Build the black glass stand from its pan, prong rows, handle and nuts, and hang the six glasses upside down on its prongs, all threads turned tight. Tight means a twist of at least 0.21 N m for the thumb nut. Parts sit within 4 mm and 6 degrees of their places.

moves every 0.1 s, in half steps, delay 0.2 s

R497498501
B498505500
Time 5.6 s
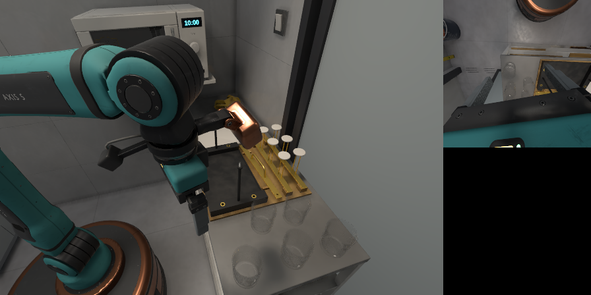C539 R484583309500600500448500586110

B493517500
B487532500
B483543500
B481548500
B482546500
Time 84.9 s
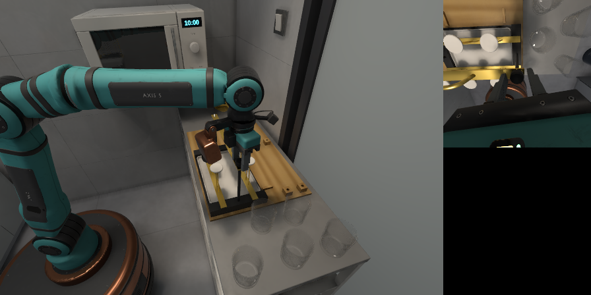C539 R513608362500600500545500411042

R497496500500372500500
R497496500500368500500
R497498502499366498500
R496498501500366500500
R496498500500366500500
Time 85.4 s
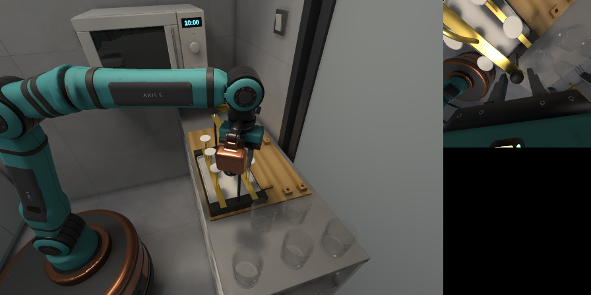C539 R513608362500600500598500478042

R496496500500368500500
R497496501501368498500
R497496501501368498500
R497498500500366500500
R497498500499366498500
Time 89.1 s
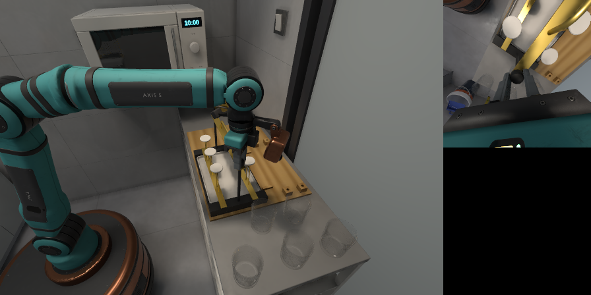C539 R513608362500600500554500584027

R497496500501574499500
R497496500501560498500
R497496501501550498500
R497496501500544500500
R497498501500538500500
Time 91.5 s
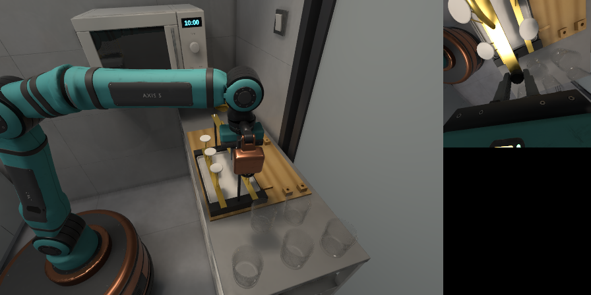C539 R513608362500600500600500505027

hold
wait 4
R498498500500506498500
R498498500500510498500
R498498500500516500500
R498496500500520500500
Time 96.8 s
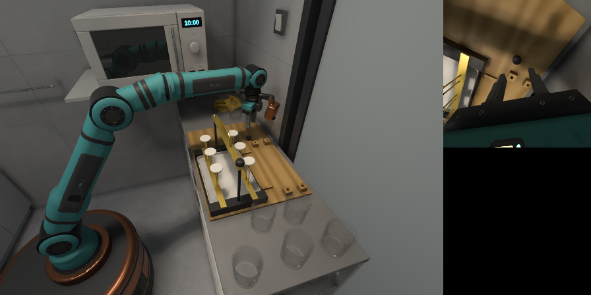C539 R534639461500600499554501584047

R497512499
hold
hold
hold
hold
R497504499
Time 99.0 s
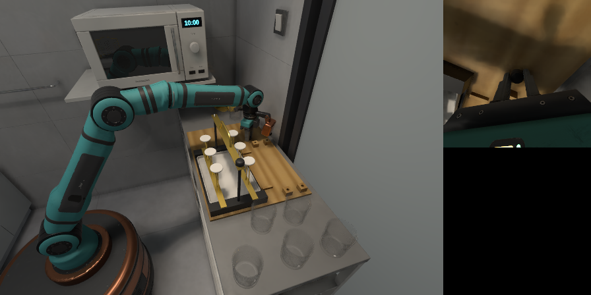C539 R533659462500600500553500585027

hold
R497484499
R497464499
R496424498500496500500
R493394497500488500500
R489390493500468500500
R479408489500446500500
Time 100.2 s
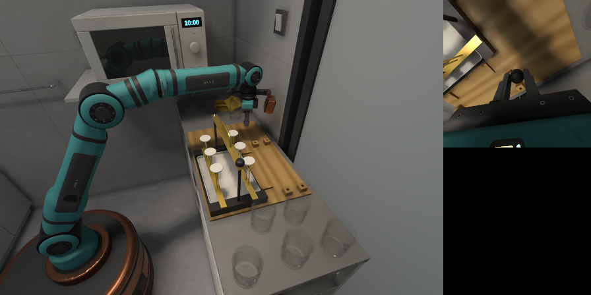C539 R528631459500600500499500600027

R470442482500414502500
R469442483500414500500
R469442482500414500500
R468442483502414501500
R468446482502414501500
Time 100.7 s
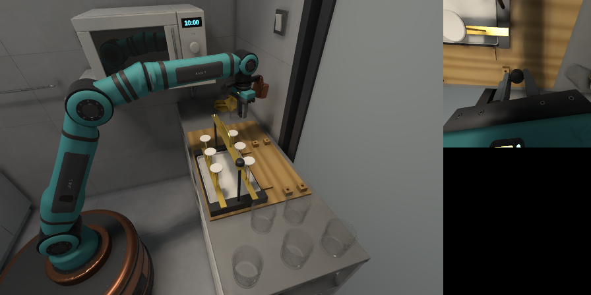C539 R522620455499600499442500582027

R470450482501414501500
R470454482501414502500
R468462482501412502500
R469466483500412500500
R468470482500414500500
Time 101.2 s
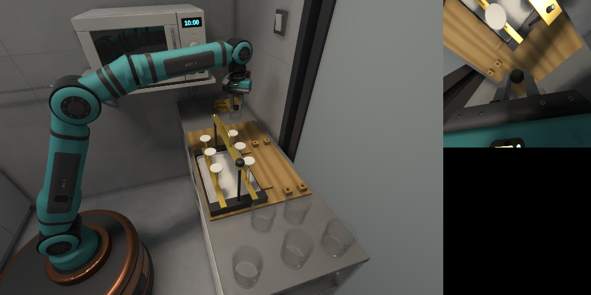C539 R515609451499600499404499527027

R471474484500414500500
R471476482500414500500
R471480484502414500500
R468478482502414501500
R469478481500414500500
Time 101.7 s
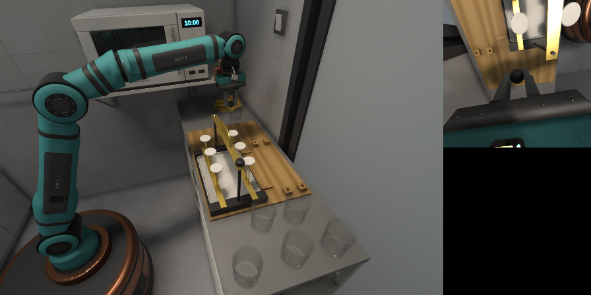C539 R509603447500600499409499459027

R468478482500412500500
R470480482500412500500
R469478484500414500500
R468482482500418500500
R463490479500432500500
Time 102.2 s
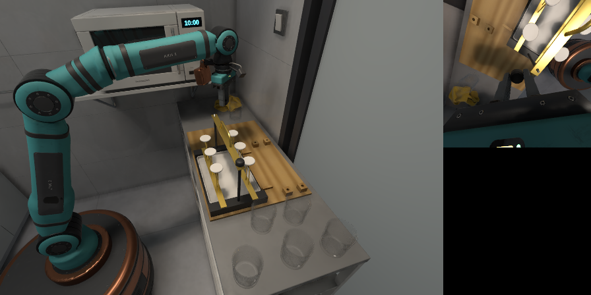C539 R502599444500600500455500411027

R456502475500448500500
R451514473500470500500
R451520472
R463518479
R478510487500498500500
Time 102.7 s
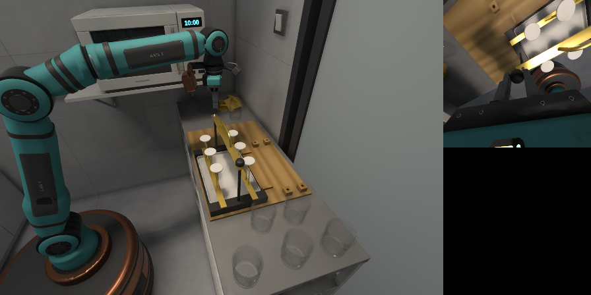C539 R493599438500600500497500400027

R490504494
hold
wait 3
R500498500
R504502498
R506504498
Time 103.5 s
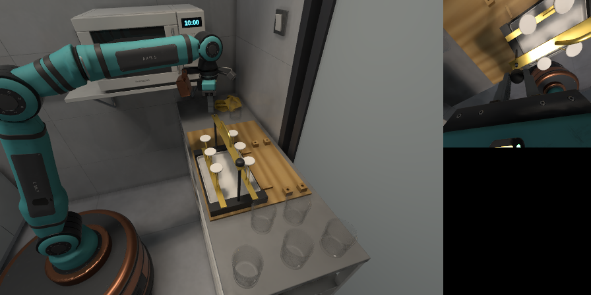C539 R490602436500600500498500400027

R508504498
R508504498
R508504498
R506508498
R502508498
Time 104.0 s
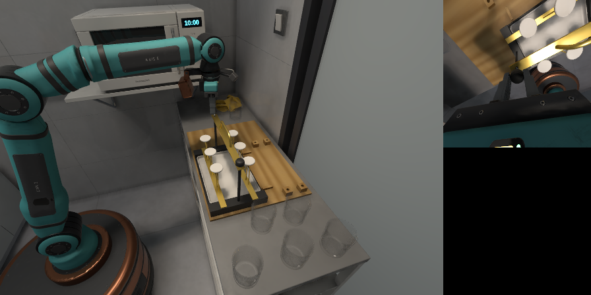C539 R491603436500600500498500400027

R498510500
R498508500
R498508500
R498506498
R498506498
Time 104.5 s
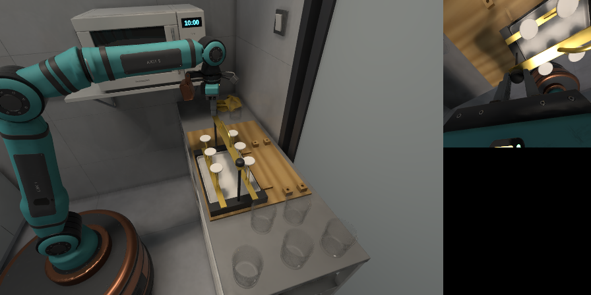C539 R492606436500600500498500400027

hold
R498502500
hold
hold
R498498500500546500500
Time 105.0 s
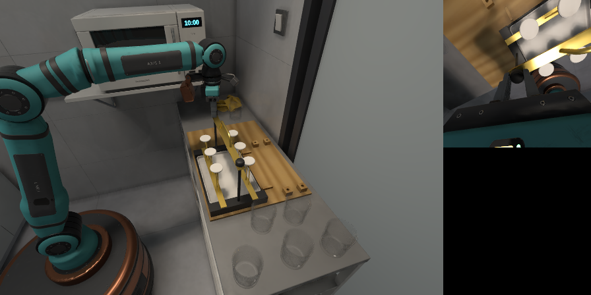C539 R492607436500600500498500400027

R498498500500592500500
R498498500500624498500
R498498501499628498500
R500498500500628500500
R499498498500628500500
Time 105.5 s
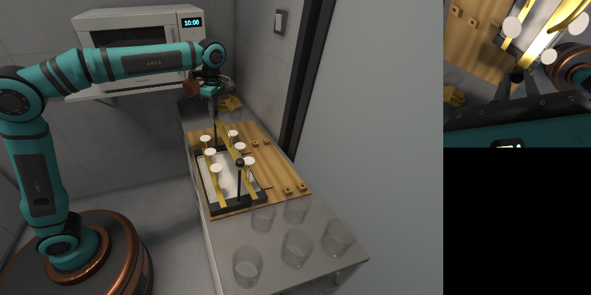C539 R492607436500600500446500416027

R498498499501628498500
R498498499501630498500
R498498499500630500500
R498498500500630500500
R500498498500628498500
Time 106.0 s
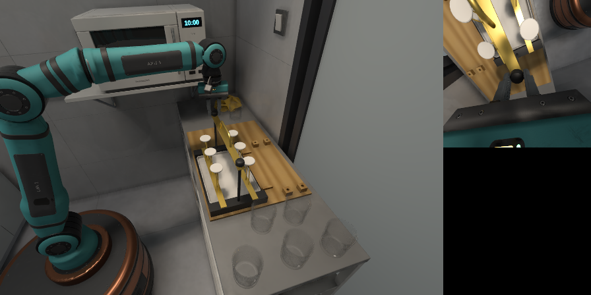C539 R492607436500600500401500511027

R499498498499628498500
R499498498500630500500
R499498498500630500500
R498498499500630497500
R498498499501630498500
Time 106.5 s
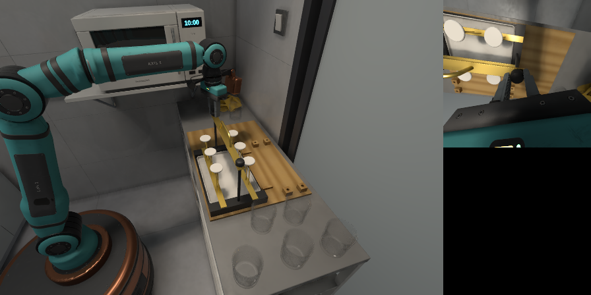C539 R492607436500600500448500586027

R499498498500630498500
R498498498500628500500
R498498498500628500500
R497498499500628500500
R497498499500630500500
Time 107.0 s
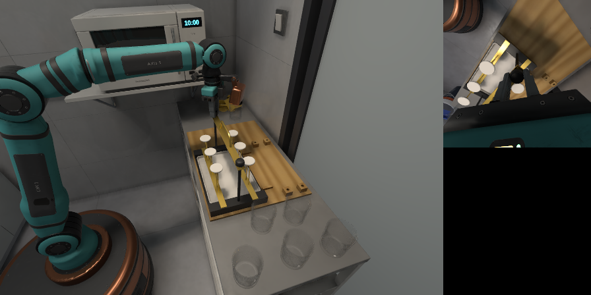C539 R492607436500600500546500589027

R499498499500630500500
R497498498500630500500
R496498499500630500500
R498498500500630500500
R498498500500628500500
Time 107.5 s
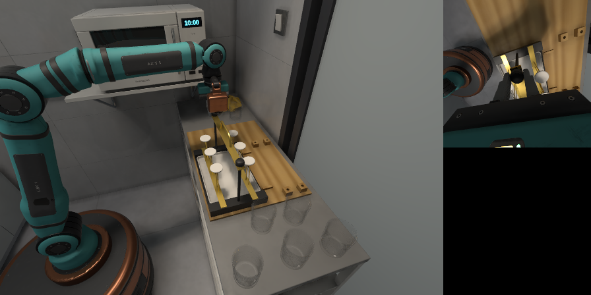C539 R492607435500600500600500508027

R498498499500600498500
R497498499499556498515
R497498499500522500500
hold
hold
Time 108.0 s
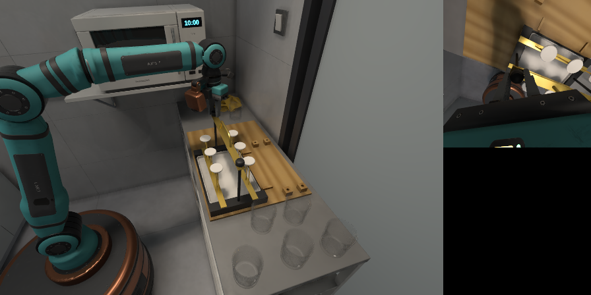C539 R492607435500600500578500437042

hold
R499498498500470500500
R499498498500428500500
R499498498500390500500
R498496501500374500500
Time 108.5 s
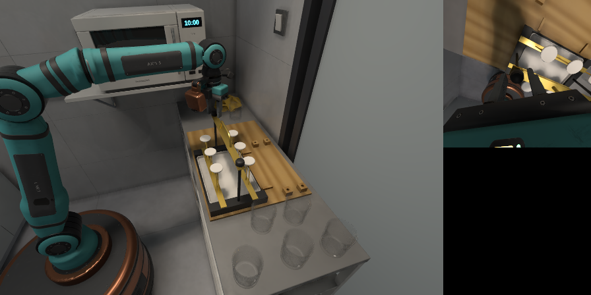C539 R492607435500600500583500444042

R498496501499372498500
R498498500500370498500
R498498500500370500500
R498498499500370500500
R500498500500372500500
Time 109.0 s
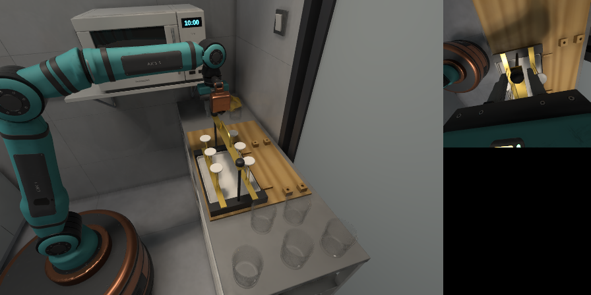C539 R492607435500600500588500547042

R498496499500372500500
R497496500500370500500
R497498499500370500500
R498498501500370500500
R498498500500372500500
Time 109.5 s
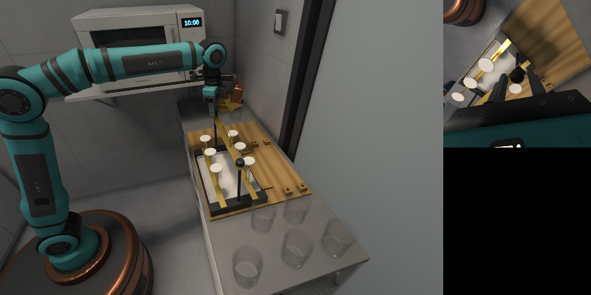C539 R492607436500600499517501599042

R498498500500372500500
R498498499502372501500
R498496499502370501500
R497496500500370500500
R497498500500370500500
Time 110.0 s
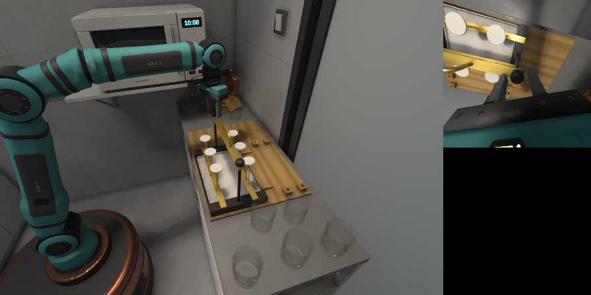C539 R492607436500600500425500566042

R497498499500370500500
R498498498500372500500
R498498500500372500500
R498496500500372500500
R498498499499370502500
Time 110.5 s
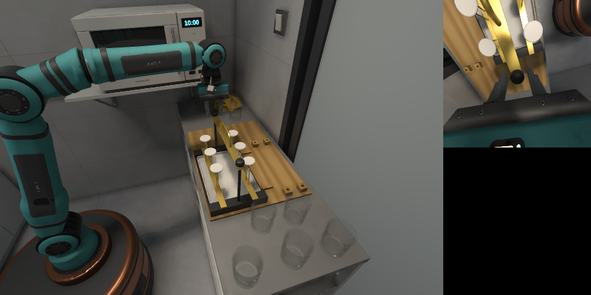C539 R492607436501600500404501471042

R498498499499370502500
R497498500500370500500
R497496499500384500500
R497496499500424500500
R500498500498466500460
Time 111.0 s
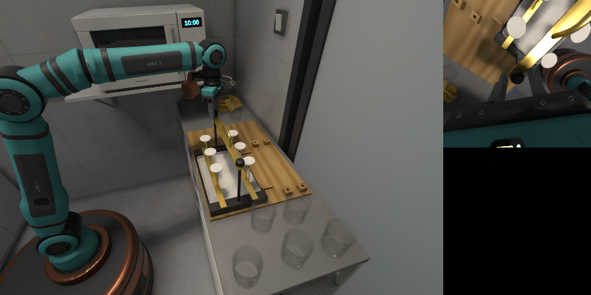C539 R492607436500600500475500403042

R498498500500492500460
R498498500500500500460
R498496498500502500490
R498496498500502500490
R498496500500502500490
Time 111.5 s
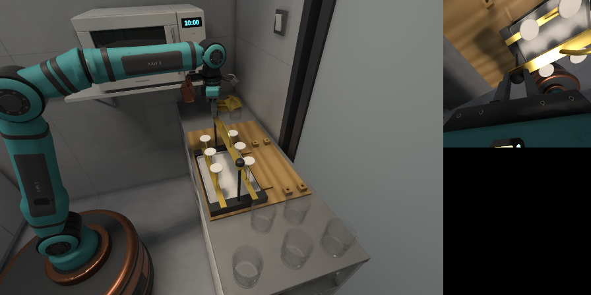C539 R492607436500600500498500400027

hold
hold
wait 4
R498498498500544500500
R498498498500590500500
R498498498500622500500
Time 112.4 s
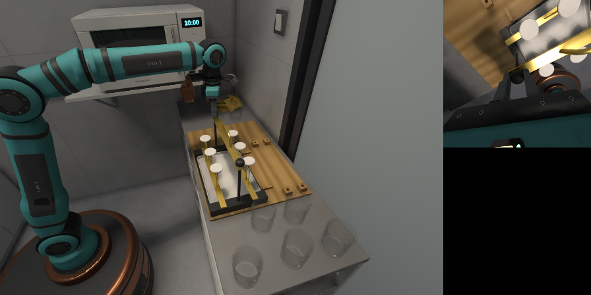C539 R492607436500600500496500400027

R498498499500628500500
R497498499500630500500
R497498500500630500500
R497498500501630498500
R497498501501628498500
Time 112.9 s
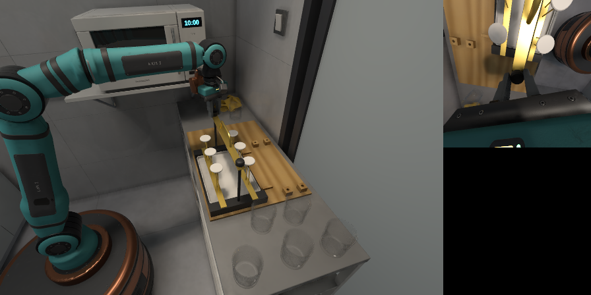C539 R492607436500600500417500444027

R498498499501628498500
R498498500500630498500
R498498500500630498500
R498498501499630498500
R498498501499628498500
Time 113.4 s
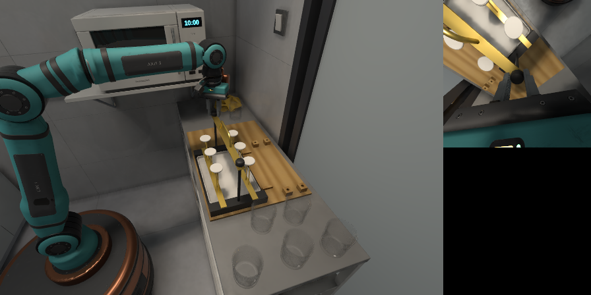C539 R492608436500600500409500541027

R499498499499630499500
R498498499498630499500
R498498499500630500500
R498498500500628500500
R498498500500628500500
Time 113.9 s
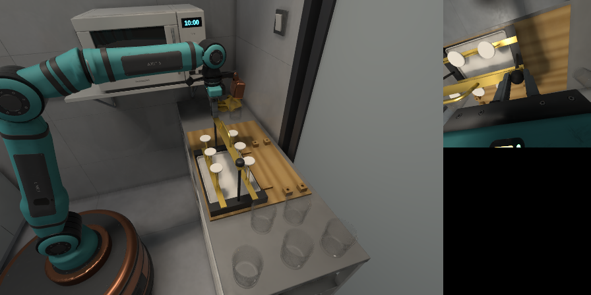C539 R492608436500600500487500599027

R500498498500630500500
R499498498500630500500
R499498498500630500500
R499498499500630500500
R498498499500630500500
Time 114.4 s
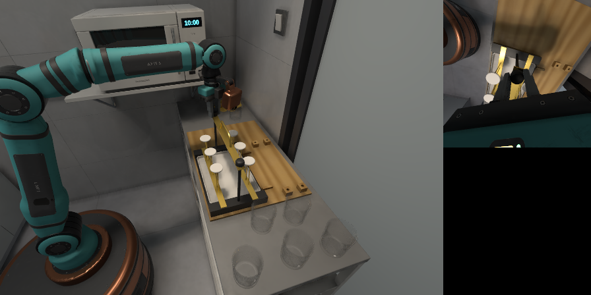C539 R492608436500600500584500555027

R498498499500628500500
R498498498500628500500
R498498498500628500500
R498498499500602500500
R497498499500558500515
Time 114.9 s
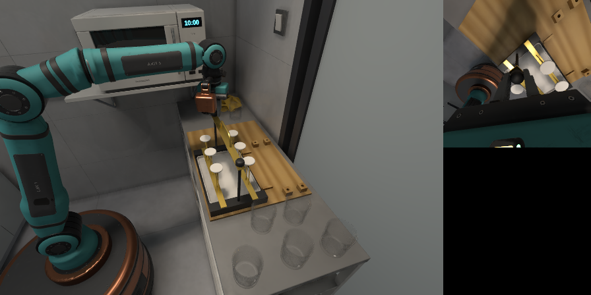C539 R492608436500600500595500468027

hold
hold
hold
hold
R499498498500472500500
R499498498500428500500
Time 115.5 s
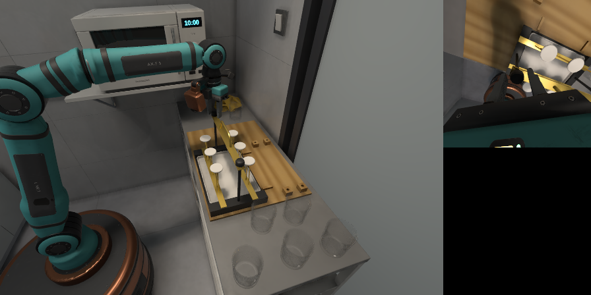C539 R492608436500600500577500437042

R499498498500390500500
R497496499500374500500
R497496499500372500500
R498496500500372500500
R498498500500370500500
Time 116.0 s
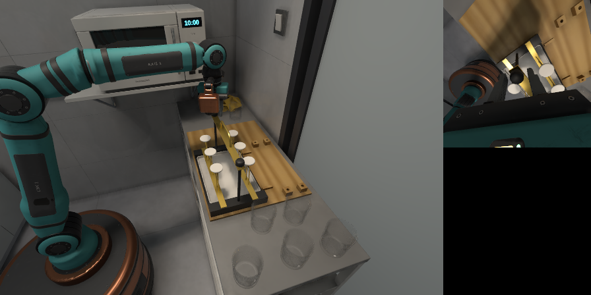C539 R492608435500600500600500498042

R498498499501370498500
R498498499501370498500
R497496500500372500500
R497498500500370500500
R497498499500370500500
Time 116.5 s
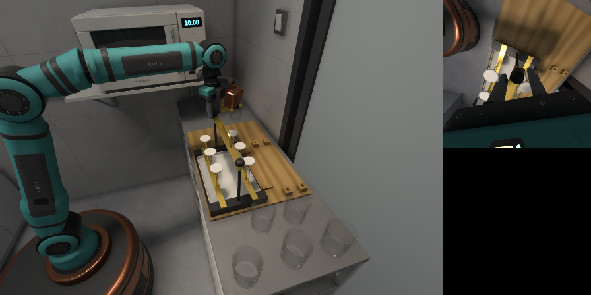C539 R492608436500600500546500589042

R498498499500370500500
R498496500500372500500
R498498500500372500500
R498498499500372500500
R498498499500370500500
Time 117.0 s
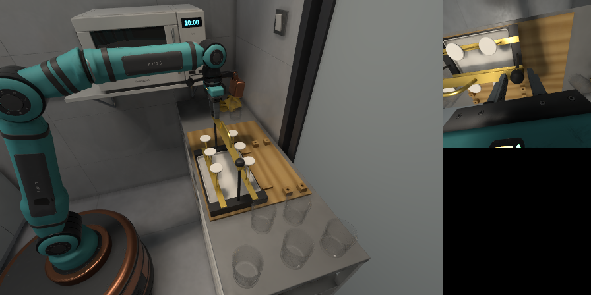C539 R492608436500600499448500586042

R497496500500370500500
R497498500500370500500
R497498499501372502500
R498498498500372502500
R498496500500370500500
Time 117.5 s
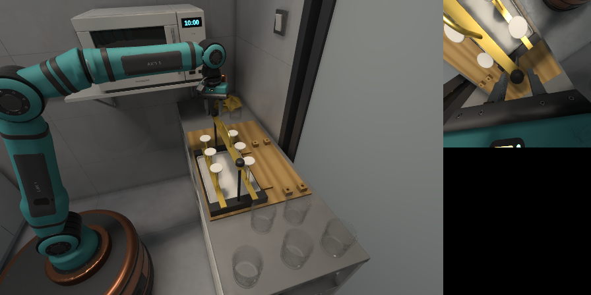C539 R492608436501600499401501511042

R498496500500370500500
R498496499500370500500
R498498499500372500500
R499498499500372500500
R497498499498384501500
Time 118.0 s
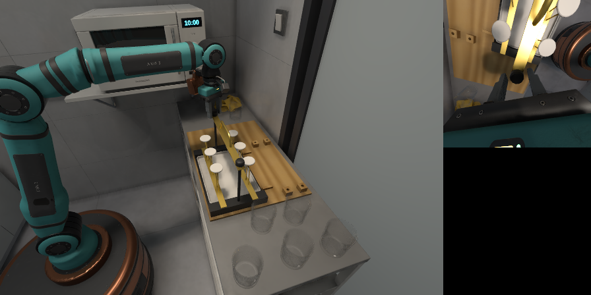C539 R492608436501600500439500421042

R498498501498424501500
R498498500500466500460
R498498500500492500460
R498496498500500500468
hold
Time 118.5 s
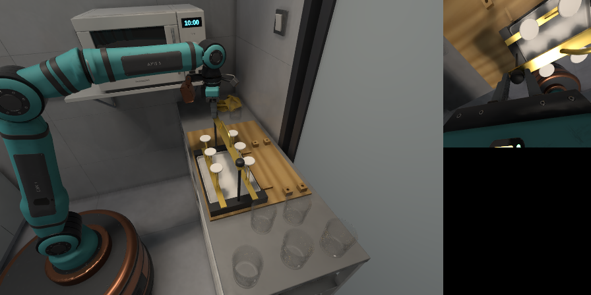C539 R492608436500600500498500400027

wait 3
R498496500500546500500
R498498500500590500500
R498498500500622500500
R498498499500628500500
R497498499500630500500
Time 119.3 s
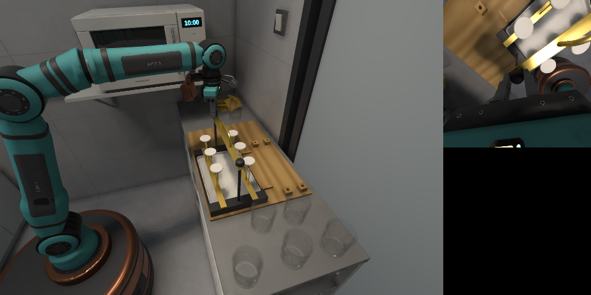C539 R492608436500600500474500404027

R499498498500630500500
R498498499500630500500
R498498499501630498500
R498498499501628498500
R498498500500628498500
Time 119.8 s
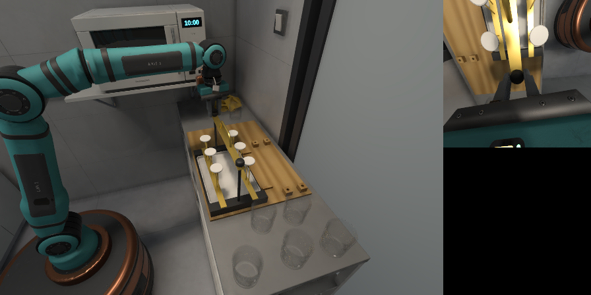C539 R492608436500600500404500471027

R498498498500628498500
R497498499499630498500
R497498499499630498500
R499498499500630497500
R498498499501630498500
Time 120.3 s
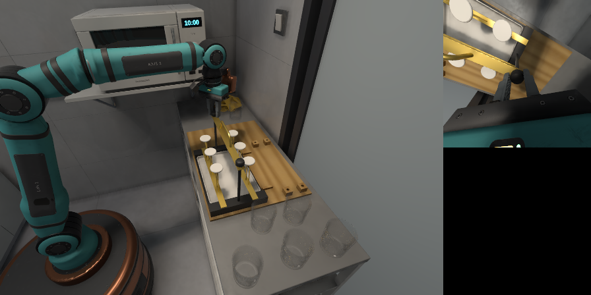C539 R492608436500600500425500566027

R498498499501630498500
R498498500500630500500
R498498500500628500500
R498498498500628500500
R497498499500630500500
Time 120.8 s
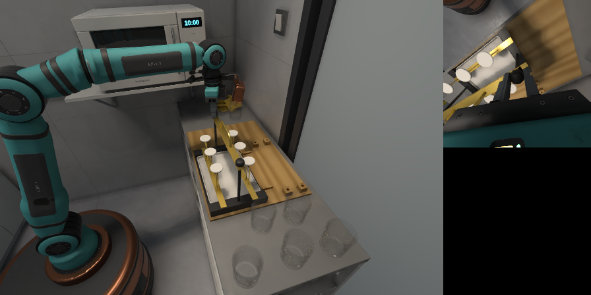C539 R492608436500600500518500598027

R497498499500630500500
R499498499500630500500
R498498499500628500500
R498498499500630500500
R498498500500630500500
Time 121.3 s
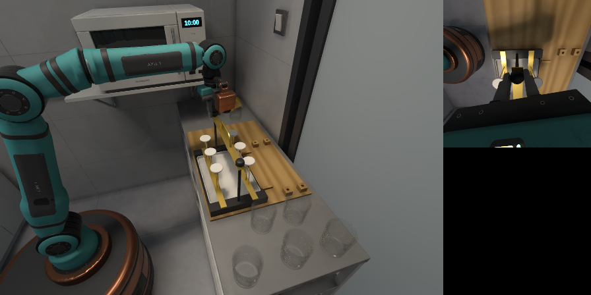C539 R492608436500600500593500537027

R498498500500630500500
R498498499500600500500
R497498499500556500515
R499498498500520500500
hold
